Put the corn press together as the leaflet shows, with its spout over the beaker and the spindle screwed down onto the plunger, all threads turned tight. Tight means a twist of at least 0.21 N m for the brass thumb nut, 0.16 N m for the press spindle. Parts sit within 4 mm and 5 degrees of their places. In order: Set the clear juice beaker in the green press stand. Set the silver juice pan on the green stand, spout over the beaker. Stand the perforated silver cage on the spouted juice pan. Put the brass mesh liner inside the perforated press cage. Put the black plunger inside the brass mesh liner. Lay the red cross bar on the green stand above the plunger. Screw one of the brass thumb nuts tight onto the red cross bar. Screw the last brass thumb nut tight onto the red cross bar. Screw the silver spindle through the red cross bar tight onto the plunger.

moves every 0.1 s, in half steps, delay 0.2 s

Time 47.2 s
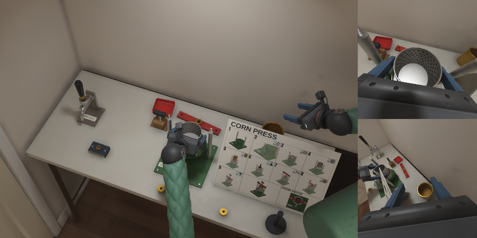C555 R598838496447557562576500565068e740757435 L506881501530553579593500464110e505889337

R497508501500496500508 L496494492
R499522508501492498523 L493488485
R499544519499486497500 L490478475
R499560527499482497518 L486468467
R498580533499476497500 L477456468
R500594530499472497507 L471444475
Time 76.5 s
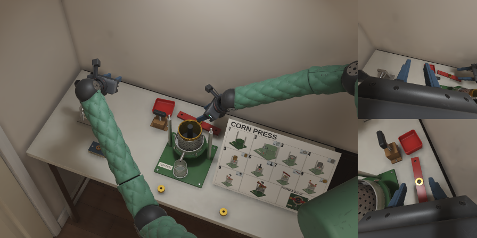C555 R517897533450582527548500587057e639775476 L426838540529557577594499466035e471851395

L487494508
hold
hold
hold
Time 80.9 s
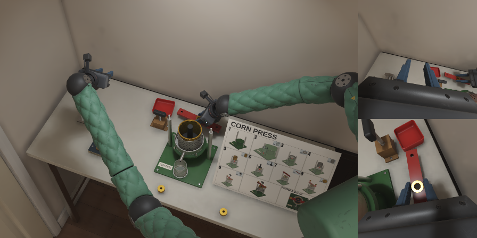C555 R514902534450582527547500588032e634779475 L423838543528557577594499466035e470848397

R496388475e517446506
R496386475500496500500e518446504
R497388473500494500500e514446503
R496386475499494502500e513446500 Le497484514
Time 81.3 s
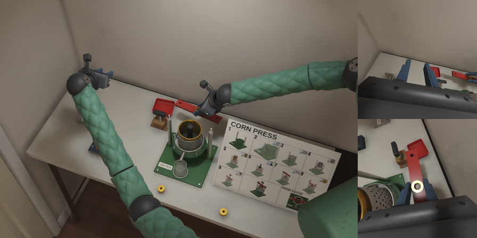C555 R512879529449582526545500590032e640763477 L423838543528557577594499466035e469848397

R495390473499494502500e511450500
R494398464500496500500
R492412452500496500500
R485438435500494500500
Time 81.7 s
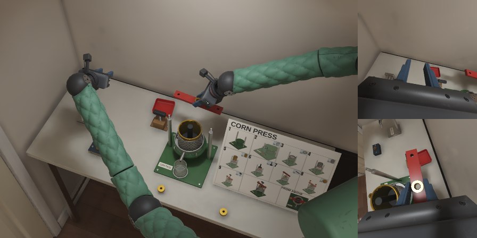C555 R511858524448582524541500591032e645747477 L423838543528557577594499466035e469848397

R482462421500494500500
R477484411e477498500
R478498409500496500500e474508501
R481508423e471520502
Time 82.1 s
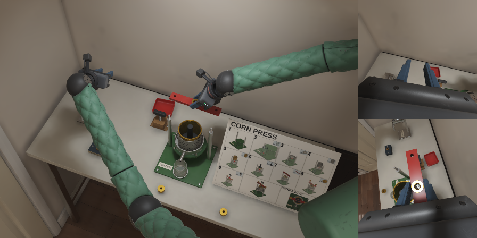C555 R507849510447582522538500592032e645741476 L423838543528557577594499466035e469848397

R488512445e478524503
R496514469e482522502
R501510485e482522502
R504504495e485512501
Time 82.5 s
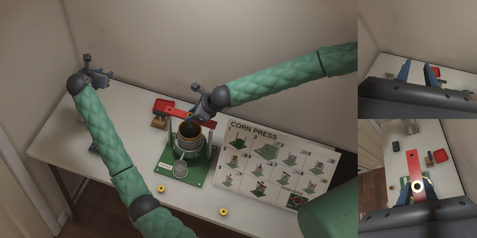C555 R503852498447582521537500593032e643743476 L423838543528557577594499466035e469848397

Re485510501
hold
hold
hold
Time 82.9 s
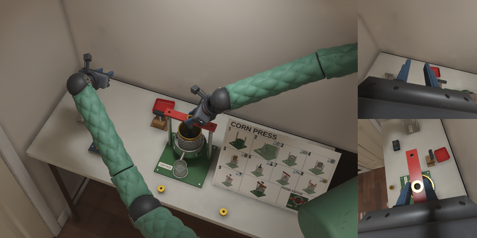C555 R503853498447582521537500593032e643744476 L423838543528557577594499466035e469848397

hold
R506498496
R508498496
hold
R505496498
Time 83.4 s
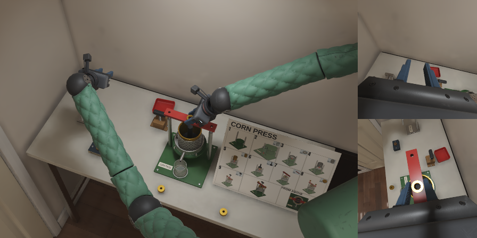C555 R503853497447582521537500593032e643744476 L423838543528557577594499466035e469848397

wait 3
R501500496
R501504498
R501506498500498500500
R501506496
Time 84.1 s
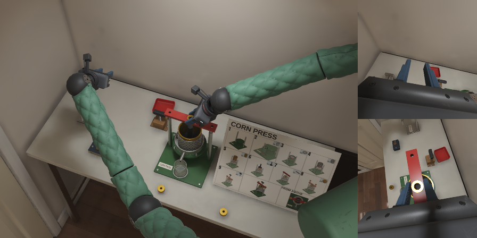C555 R503854498447582521537500593032e643745476 L423838543528557577594499466035e469848397

R501508496
R502508494
R503506497
R503506497
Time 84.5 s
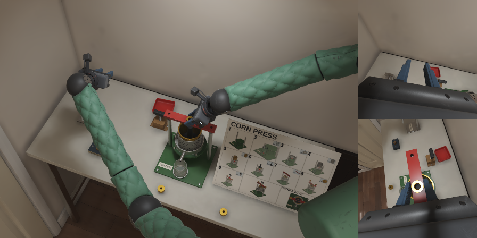C555 R503856498447582521536500593032e642746477 L423838543528557577594499466035e469848397

R503508497
R504508495
R503506497
R503506497
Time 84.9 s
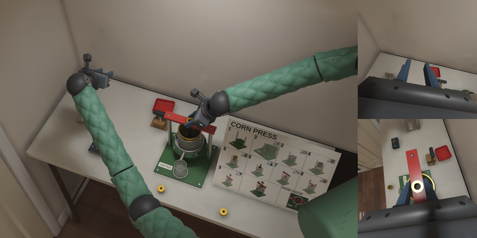C555 R503859498447582521536500593032e642748477 L423838543528557577594499466035e469848397

R503508497
R504508495
R503504497
R503502497
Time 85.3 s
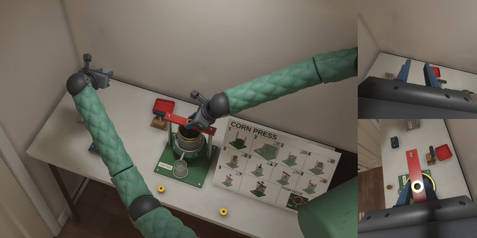C555 R503861498447582521536500593032e642750477 L423838543528557577594499466035e469848397

hold
hold
R503496497
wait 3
R503494497
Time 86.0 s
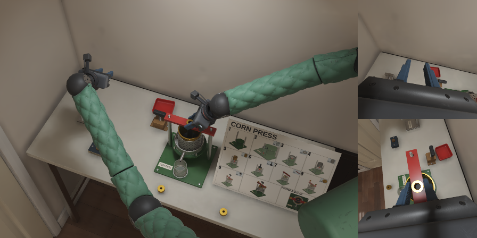C555 R503861498447582521536500593032e642750477 L423838543528557577594499466035e469848397

hold
hold
hold
R503498497500500500514
hold
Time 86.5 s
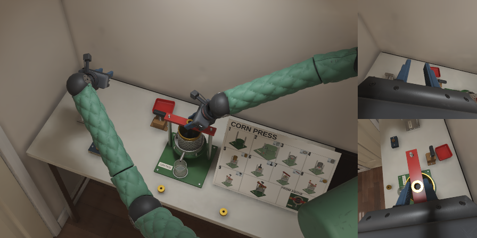C555 R503861498447582521536500593032e642750477 L423838543528557577594499466035e469848397

hold
hold
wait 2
R504492495
R505486493
